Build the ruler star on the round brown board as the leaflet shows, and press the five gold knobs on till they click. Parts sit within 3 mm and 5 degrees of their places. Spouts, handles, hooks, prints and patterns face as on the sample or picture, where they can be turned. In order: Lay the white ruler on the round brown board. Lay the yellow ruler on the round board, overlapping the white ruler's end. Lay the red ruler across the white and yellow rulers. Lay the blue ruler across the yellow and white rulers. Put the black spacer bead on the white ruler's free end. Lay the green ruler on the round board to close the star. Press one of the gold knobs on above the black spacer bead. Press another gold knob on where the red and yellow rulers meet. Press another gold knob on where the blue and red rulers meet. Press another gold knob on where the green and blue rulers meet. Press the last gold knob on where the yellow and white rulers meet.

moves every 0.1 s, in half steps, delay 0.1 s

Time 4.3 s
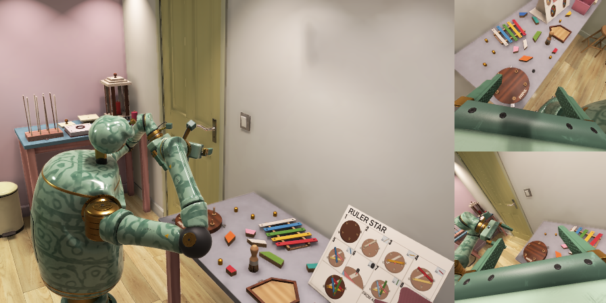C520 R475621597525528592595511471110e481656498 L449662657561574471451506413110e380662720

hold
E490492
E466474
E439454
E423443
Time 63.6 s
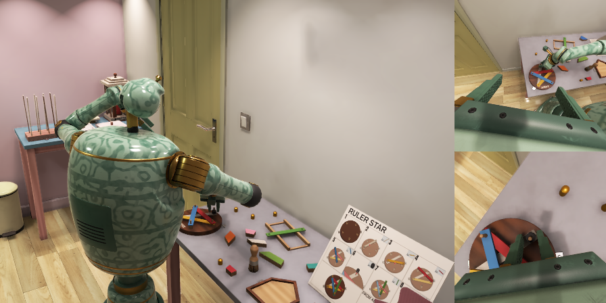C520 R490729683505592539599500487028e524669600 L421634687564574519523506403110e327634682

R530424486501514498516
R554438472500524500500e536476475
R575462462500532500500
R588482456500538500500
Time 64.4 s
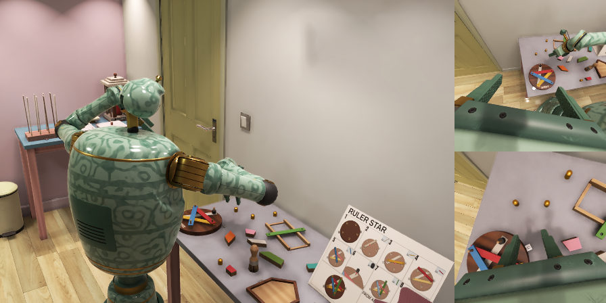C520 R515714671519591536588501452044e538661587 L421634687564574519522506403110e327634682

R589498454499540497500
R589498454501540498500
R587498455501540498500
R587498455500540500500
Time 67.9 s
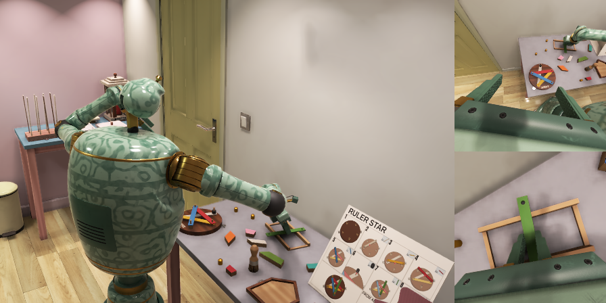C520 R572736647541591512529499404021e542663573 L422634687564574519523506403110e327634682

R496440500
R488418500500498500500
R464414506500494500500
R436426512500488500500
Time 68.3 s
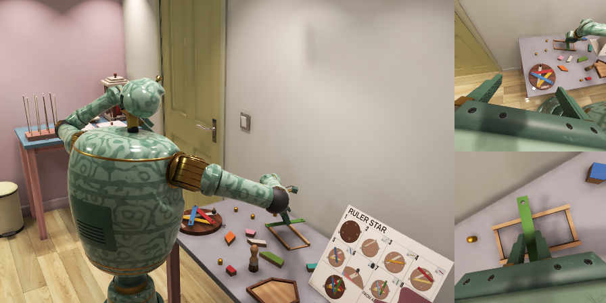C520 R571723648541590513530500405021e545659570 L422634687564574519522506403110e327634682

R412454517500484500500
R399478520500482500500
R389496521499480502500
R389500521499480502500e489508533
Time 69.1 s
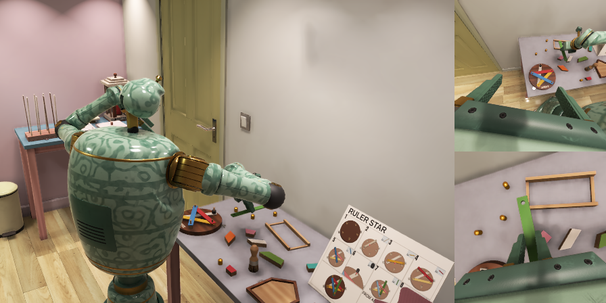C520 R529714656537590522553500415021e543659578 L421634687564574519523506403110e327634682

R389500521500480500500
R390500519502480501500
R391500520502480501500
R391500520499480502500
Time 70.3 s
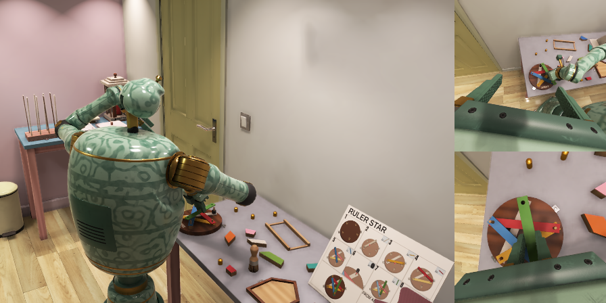C520 R477722666527590533577500436021e519670605 L422634687564574519522506403110e327634682

hold
hold
hold
R506502506498500499500
R510506511
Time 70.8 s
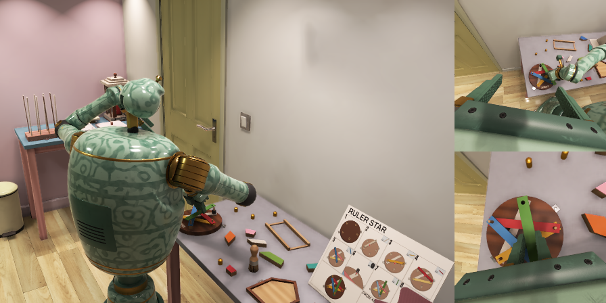C520 R477722666527591533577500436021e520670604 L421634687564574519523506403110e327634682

R510510513
R510512511
R506518506
R502522501501500498500
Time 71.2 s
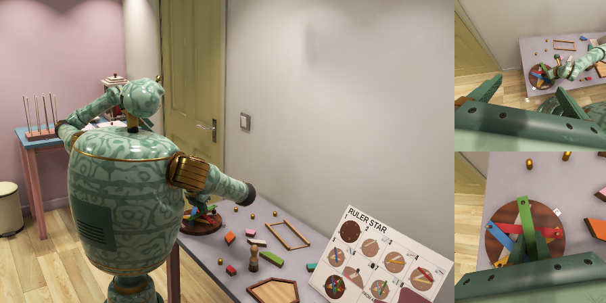C520 R479725669527591532577499436021e519670604 L421634687564574519523506403110e327634682

R500522500
R500518500
hold
R499502497
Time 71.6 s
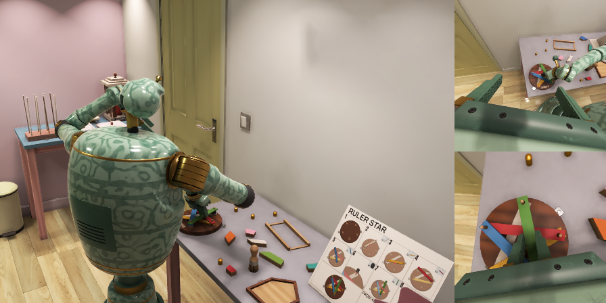C520 R479729669528590532577499436021e518672604 L421634687564574519523506403110e327634682

hold
hold
hold
R500500500500500500511
hold
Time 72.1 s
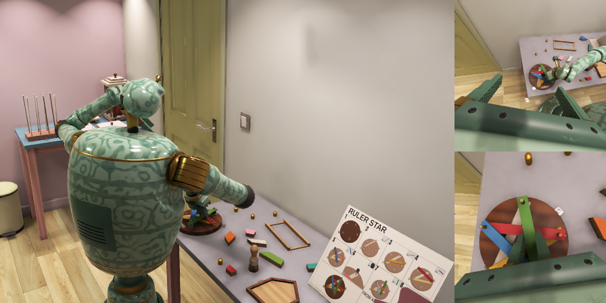C520 R479729669528590533577499436021e518672604 L421634687564574519523506403110e327634682

hold
hold
R500490500
R500476500
R505454503500498500500
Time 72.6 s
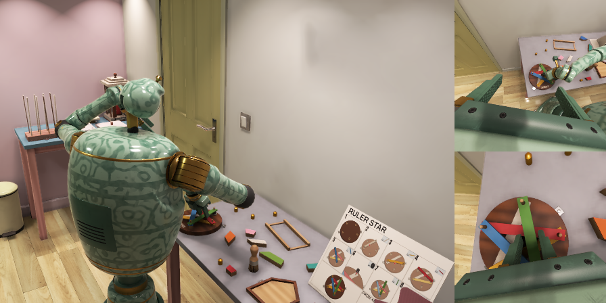C520 R479729669528590533577499436032e518672604 L421634687564574519523506403110e327634682

R514432508500496500500
R532432524500490500504
R558456547500482500500
R576480563501476498500
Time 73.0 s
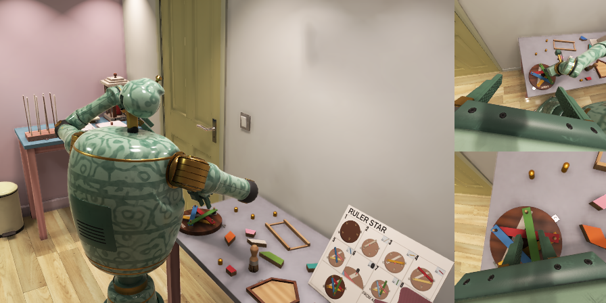C520 R482717671527590534579499439036e522666605 L421634687564574519522506403110e327634682

R584492570503474499500
R585498571503472499500
R588498571503472499500
R583508567504474500500
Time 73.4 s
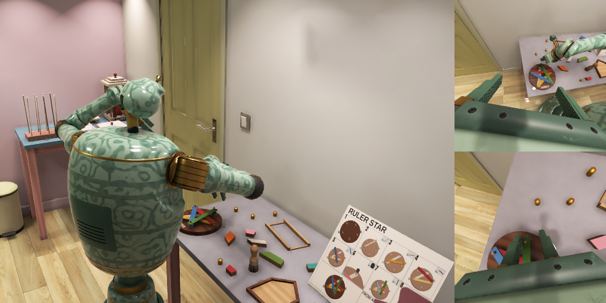C520 R499715685520590538589499454036e527662603 L421634687564574519523506403110e327634682

R576524563504476500500
R558544550503482499500
R533562527503488499500
R511564509
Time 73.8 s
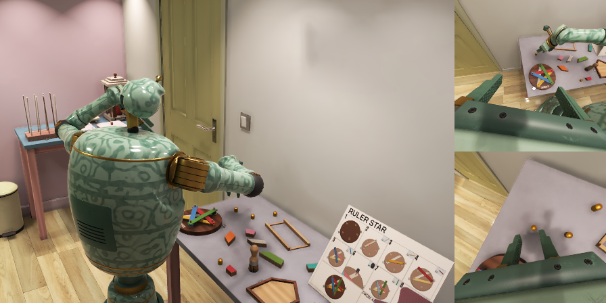C520 R515719698513590542595500470036e525661605 L422634687564574519523506403110e327634682

R502548501
R498528499
hold
hold
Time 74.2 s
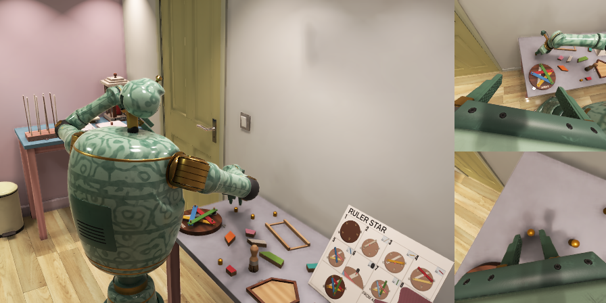C520 R516729699512589543596500472036e522665606 L422634687564574519523506403110e327634682

hold
hold
hold
R503510507500500500494
R504520512
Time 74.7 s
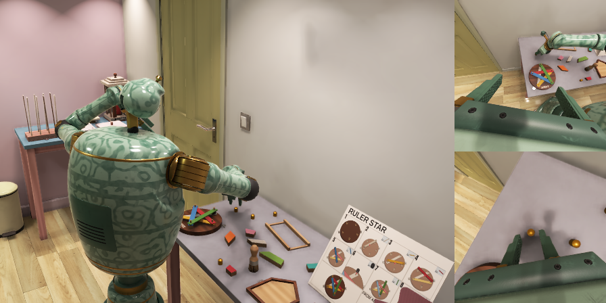C520 R516730699513589543596500472036e522665606 L421634687564574519522506403110e327634682

R505532515
R504536512
R503532507
R501520503500500500500
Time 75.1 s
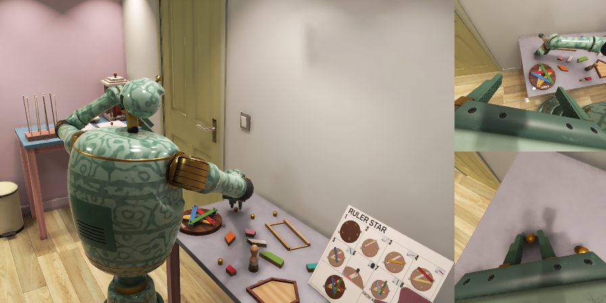C520 R518737702512589543596500472030e517667609 L421634687564574519523506403110e327634682

R498508499
hold
R501500498
hold
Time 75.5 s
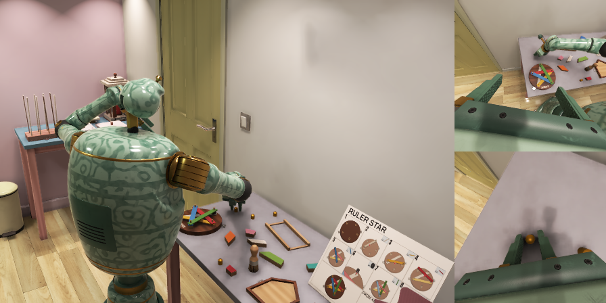C520 R517738702512589543596500472030e515668610 L421634687564574519523506403110e327634682

R500500500500500500470
hold
hold
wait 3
R500482500
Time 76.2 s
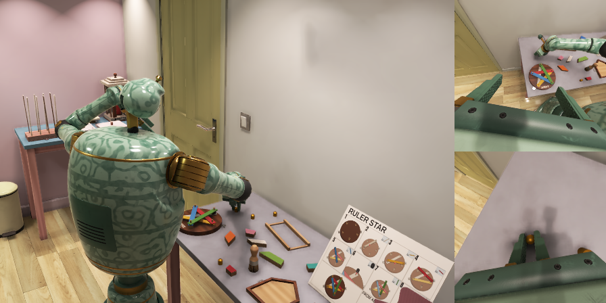C520 R517739702512590543596500472017e515668610 L421634687564574519523506403110e327634682

R500462500
R499434497
R496412495
R483402485500498500500
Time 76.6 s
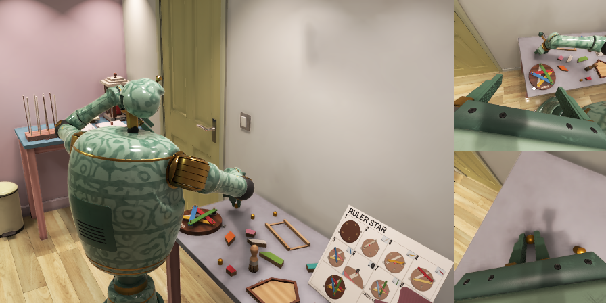C520 R517731702513589543596500472017e519665609 L422634687564574519522506403110e327634682

R467410470500494500500
R443442448498490499500
R422474431497488501500
R412492422499486502500
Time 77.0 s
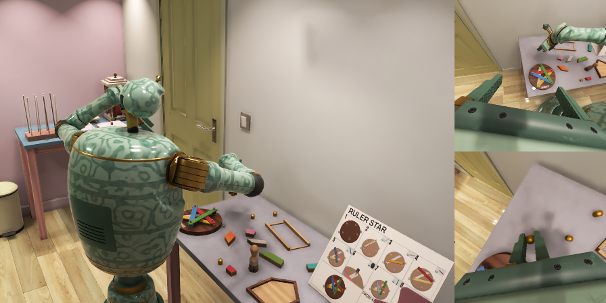C520 R511714697511589544597500476017e527660604 L422634687564574519522506403110e327634682

R413498423499486502500
R427514436499488502500
R443530451499490502500
R469534474
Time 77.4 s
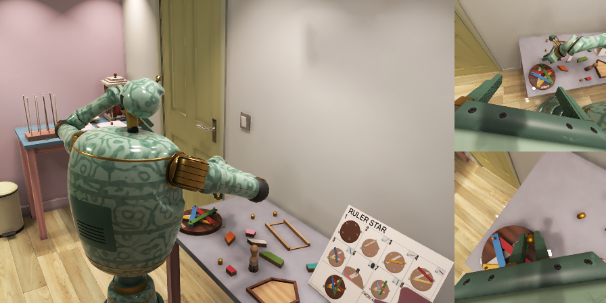C520 R494714682507589545599500485017e531663598 L421634687564574519522506403110e327634682

R488530488
R497518498
hold
hold
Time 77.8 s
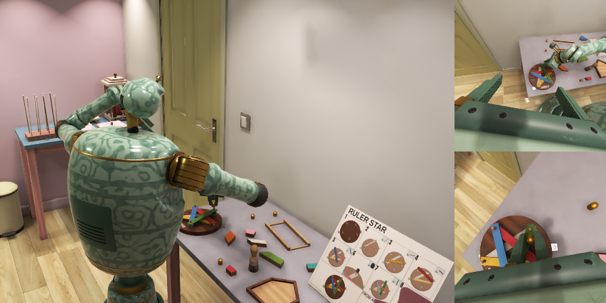C520 R490720679505589545599501487017e530667596 L422634687564574519523506403110e327634682

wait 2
R502502508
R502504515
R504506521
R503510523
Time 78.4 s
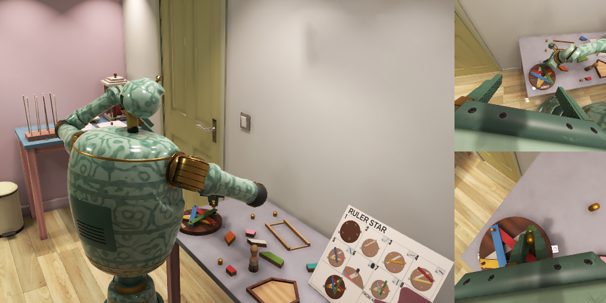C520 R490721680505589544599500487017e529667597 L421634687564574519523506403110e327634682

R502514515
R500520507
R501524503
R499524502
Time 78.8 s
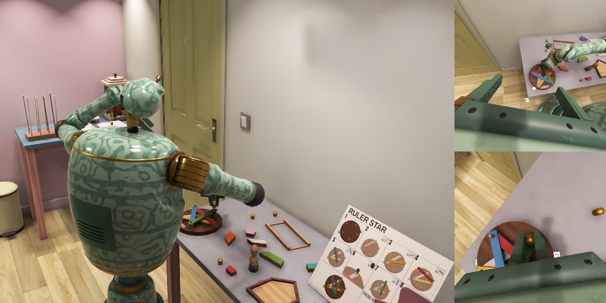C520 R491724684505589544599500487017e527668599 L421634687564574519523506403110e327634682

R501522503
R501520503
R501520503
hold
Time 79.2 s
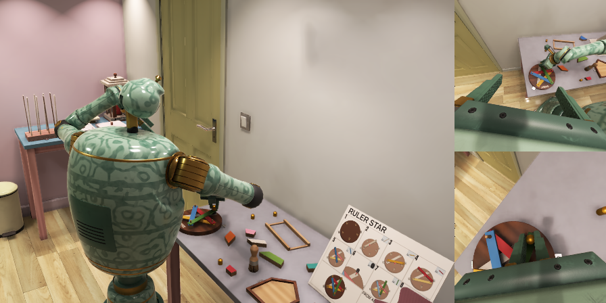C520 R491727684506589545599500487017e526669599 L421633686564574519522506403110e327634682

hold
hold
R500510500
R500504500
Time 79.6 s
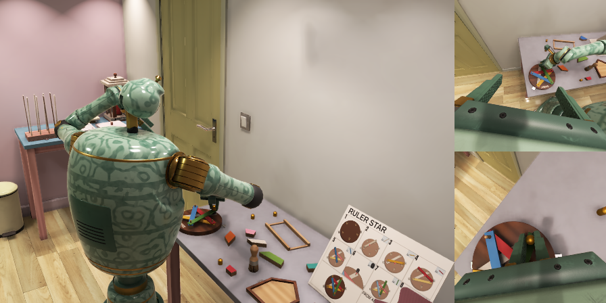C520 R491727684506589545599500487017e526669599 L421634686564574519523506403110e327634682

R500500500
R501496498
R499494497
hold
hold
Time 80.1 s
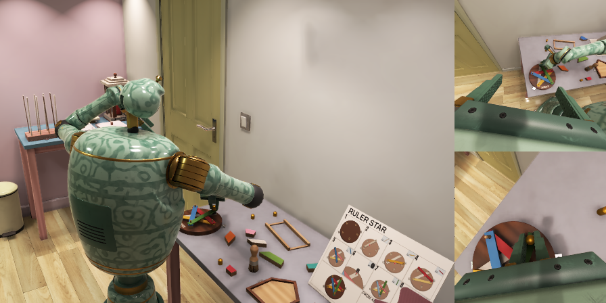C520 R491727684506589545599500487017e526669599 L421634687564574519523506403110e327634682

hold
R498494499500500500511
hold
hold
hold
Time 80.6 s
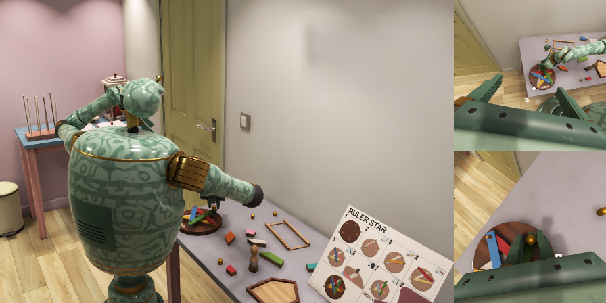C520 R490726684506589545599500487028e526669599 L421634687564574519522506403110e327634682

R501494498
R501482498
R508462498
R519442500498504499500
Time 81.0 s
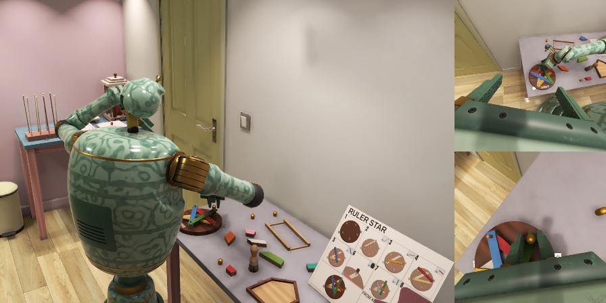C520 R490725684505589545599500487028e526668599 L422634687564574519522506403110e327634682

R543442498498510499508
R575464497498516499500
R597488494497520501500
R605498497499522502500
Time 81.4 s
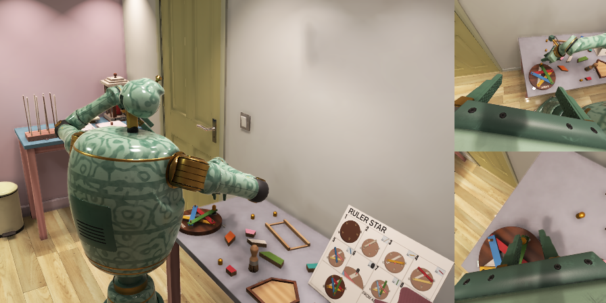C520 R499715684509590544598500481036e531662597 L421634687564574519522506403110e327634682

R607500498499522502500
R605500497497522501500
R599510495498520499500
R586532497498518499500
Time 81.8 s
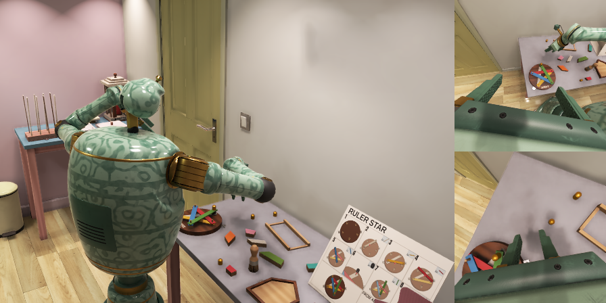C520 R522715683514590540594501466036e536660592 L421634687564574519523506403110e327634682

R563552497500512500500
R532560498500506500500
R508554498
R498540499
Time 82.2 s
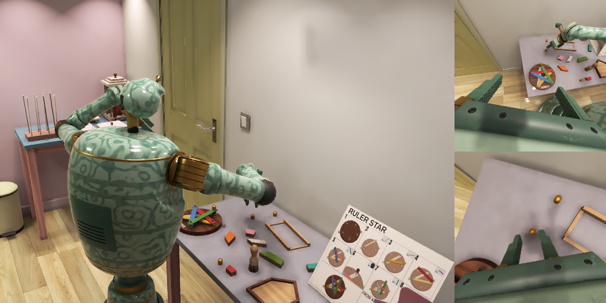C520 R535724682518591538590500457036e536662590 L422634687564574519523506403110e327634682

R498522499
hold
hold
hold
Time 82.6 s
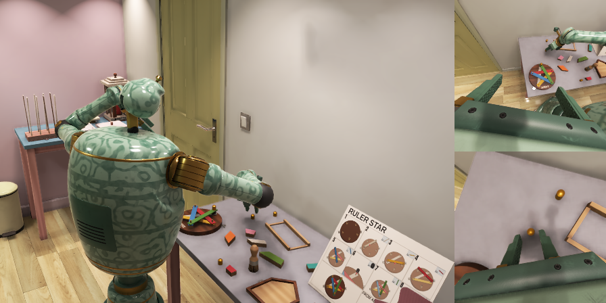C520 R535730682518591538590500457036e534665591 L422634687564574519523506403110e327634682

hold
hold
R503508507500502500494
R506518513
R508532514
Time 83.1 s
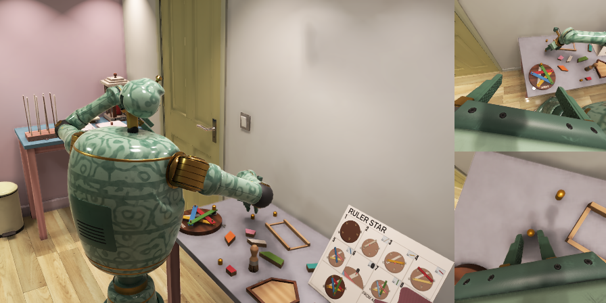C520 R536731683518591538590500456030e534665591 L422634687564574519523506403110e327634682

R507536511501500498500
R503532507
R501520503
R500510500
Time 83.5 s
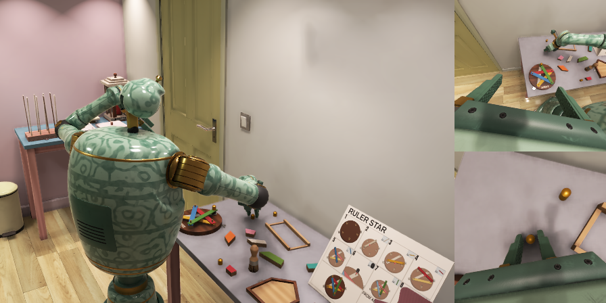C520 R537738685519591538590500456030e530668595 L422634687564574519523506403110e327634682

hold
hold
R498498499500500500470
hold
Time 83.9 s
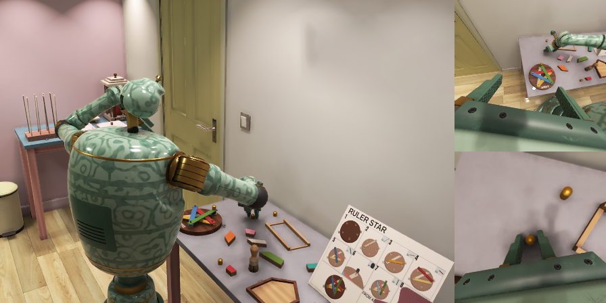C520 R537738685519590538590500456030e530668595 L422634687564574519523506403110e327634682

hold
hold
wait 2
R500484500
R501466498
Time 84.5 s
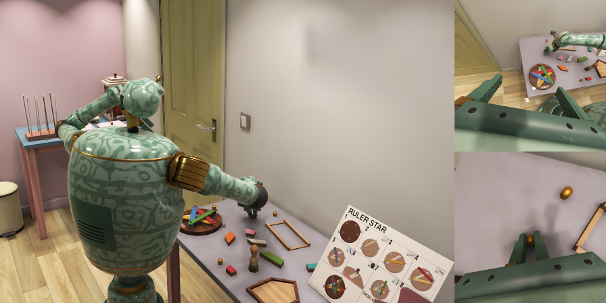C520 R537738685519591538590500456017e530668595 L421634687564574519523506403110e327634682

R501438498
R496418495
R481406488500496500500
R464412475500494500500
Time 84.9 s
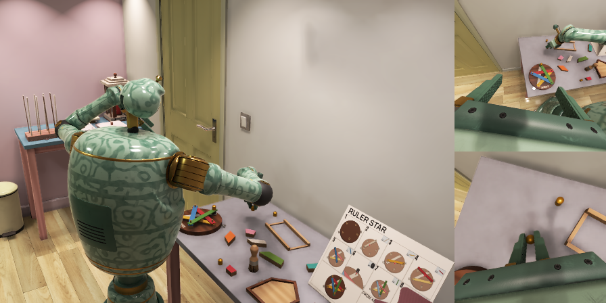C520 R536725684519590538590500456017e534664593 L422634687564574519522506403110e327634682

R438442460499488502500
R418474447499484502500
R406494440499482502500
R402498438500482500500
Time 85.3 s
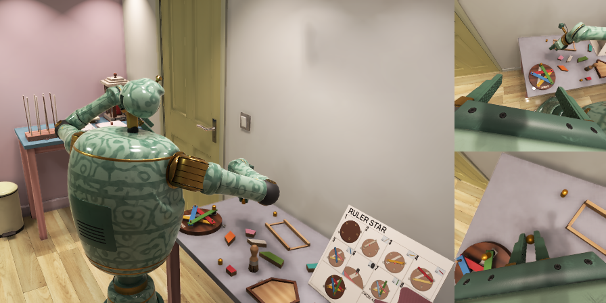C520 R522714676515590540594500465017e539660587 L422634687564574519522506403110e327634682

R404502439497484501500
R404502439497482501500
R404502439499482502500
R408506439499484502500
